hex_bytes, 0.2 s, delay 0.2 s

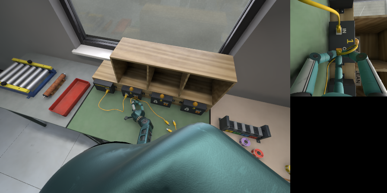R -74 803 464, -22 7 97, 51 -84 18, 5, tips 0 -14 151, 13 8 151, -3 2 150. Base. Head -43 57. Camera 854, 0 84 54, 100 0 0

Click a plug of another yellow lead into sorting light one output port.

7EB8118237DF7CF805FFF8008008008008007F3800800800800800800800800
